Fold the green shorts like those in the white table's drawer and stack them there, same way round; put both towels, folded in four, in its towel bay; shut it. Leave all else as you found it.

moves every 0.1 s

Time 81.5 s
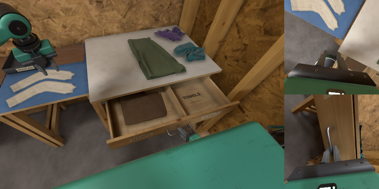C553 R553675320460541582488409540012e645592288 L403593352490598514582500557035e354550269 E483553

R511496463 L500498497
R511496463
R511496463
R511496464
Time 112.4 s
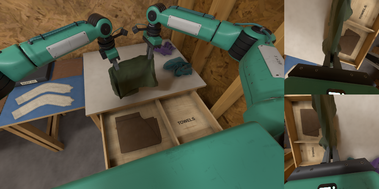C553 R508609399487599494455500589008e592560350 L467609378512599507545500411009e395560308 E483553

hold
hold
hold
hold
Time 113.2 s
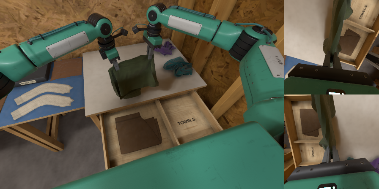C553 R508609398487599493455500589008e592559348 L467609377512599506545500411009e395560306 E483553

hold
hold
hold
hold
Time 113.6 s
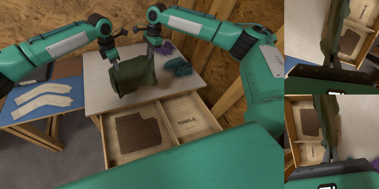C553 R508609398487599494455500589008e592559348 L467609377512599506545500411009e395560307 E483553

hold
hold
hold
hold
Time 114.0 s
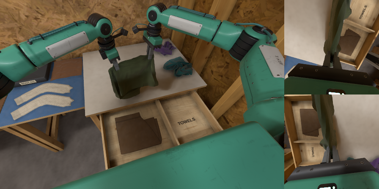C553 R508609398487599494455500589008e592559348 L467609377512599506545500411009e395560306 E483553

hold
hold
hold
hold
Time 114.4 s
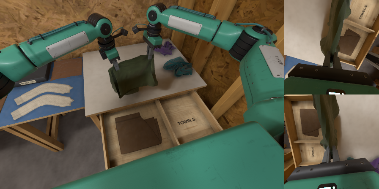C553 R508609398487599494455500589008e592559348 L467609377512599506545500411009e395560306 E483553

hold
hold
hold
hold
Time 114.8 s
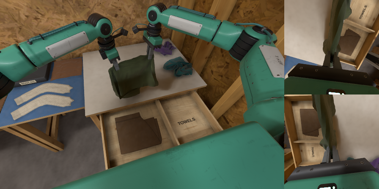C553 R508609398487599494455500589008e592560348 L467609377512599506545500411009e395560306 E483553

hold
hold
hold
hold
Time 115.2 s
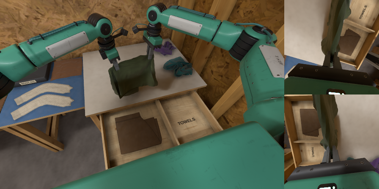C553 R508609398487599494455500589008e592559348 L467609377512599506545500411009e395560306 E483553

hold
hold
hold
hold
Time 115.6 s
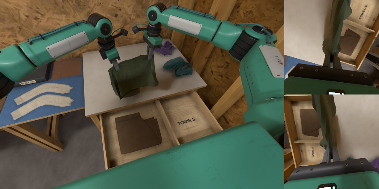C553 R508609398487599494455500589008e592559348 L467609377512599506545500411009e395560306 E483553

hold
hold
hold
hold
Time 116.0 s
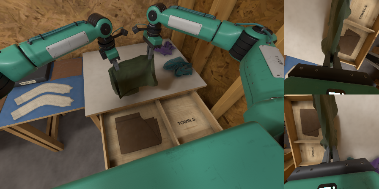C553 R508609398487599494455500589008e592559348 L467609377512599506545500411009e395560306 E483553

hold
hold
hold
hold
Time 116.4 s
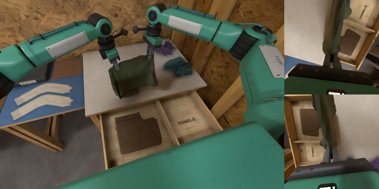C553 R508609398487599494455500589008e592559348 L467609377512599506545500411009e395560306 E483553

hold
hold
hold
hold
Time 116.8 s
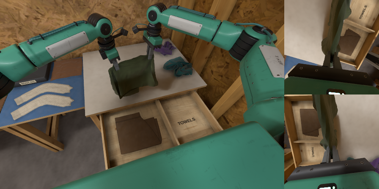C553 R508609398487599494455500589008e592559348 L467609377512599506545500411009e395560306 E483553

hold
hold
hold
hold
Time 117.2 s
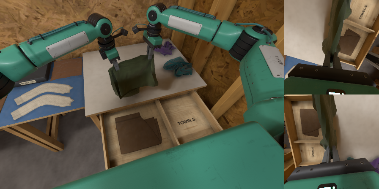C553 R508609398487599494455500589008e592559348 L467609377512599506545500411009e395560306 E483553

hold
R500499490501501500500 L499499491501501500500
R500500482503502501500 L498500485503502501500
R500500478504502501500 L498500482503502501500
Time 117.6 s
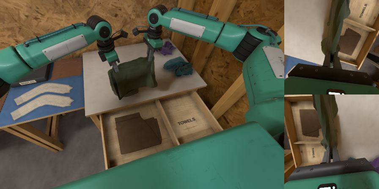C553 R509610393486599497457497590008e595560347 L467610373511599509543503410009e393560305 E483553

R499500478503502501500 L498500482503502501500
R500501480502503501500 L498501483503503501500
R499501481503502501500 L498501484502503501500
R500501480503502501500 L498501484502502501500
